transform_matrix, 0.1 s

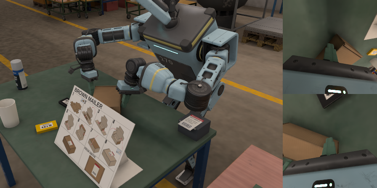R 543 -175 49, 3 18 -98, -15 -97 -18, 0. L 501 36 53, 25 -16 -96, 93 -23 28, 0. Base. Camera 1154 882 727, -58 -64 -50, -74 67 0
right matrix: 0.989 -0.147 0.026 0.543 -0.149 -0.973 0.178 -0.175 0.000 -0.179 -0.984 0.049; gripper: 0.000
left matrix: 0.260 0.934 0.245 0.501 0.961 -0.226 -0.162 0.036 -0.096 0.278 -0.956 0.053; gripper: 0.000
base: 0.000 0.000 0.000

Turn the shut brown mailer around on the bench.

right matrix: 0.997 -0.077 0.026 0.525 -0.080 -0.981 0.179 -0.179 0.012 -0.180 -0.984 0.048
left matrix: 0.181 0.957 0.227 0.523 0.975 -0.143 -0.171 0.037 -0.131 0.253 -0.959 0.052
